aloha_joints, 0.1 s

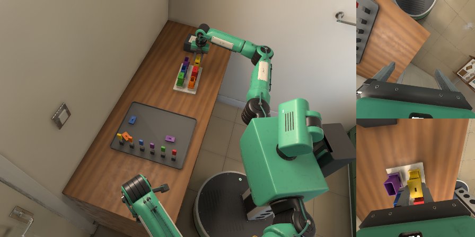R joints 91 114 -88 84 -87 93 80, 237 -818 939, 1 5 -100, -94 34 1, 31. L joints 109 29 -92 87 106 -97 59, 617 117 1092, 0 0 -100, 0 100 0, 110. Torso joints 572. Base. Camera 558 349 2052, -11 -54 -84, -99 11 6
[1.900, 0.500, -1.611, 1.523, 1.855, -1.702, 1.036, 1.00, 1.580, 1.998, -1.529, 1.466, -1.527, 1.632, 1.391, 0.28, 0.572, 0.000, 0.000, 0.000]

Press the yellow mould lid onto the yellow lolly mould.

[1.900, 0.501, -1.611, 1.523, 1.855, -1.701, 1.036, 1.00, 1.578, 1.998, -1.534, 1.467, -1.527, 1.625, 1.390, 0.19, 0.572, 0.000, 0.000, 0.000]
